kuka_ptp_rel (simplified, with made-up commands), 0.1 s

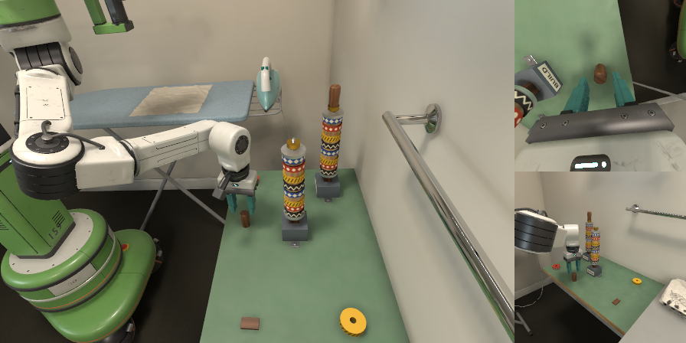R joints 66 80 -111 117 71 -76 -26, 775 -118 74, 0 0 -100, -99 16 0, 44. Torso joints 385. Base. Camera 904 -669 640, -11 78 -62, 99 7 -9

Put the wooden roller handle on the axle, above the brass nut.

PTP_REL {A1 -0.19, A2 -1.07, A3 -0.98, A4 -1.00, A5 -1.21, A6 0.63, A7 -0.22}
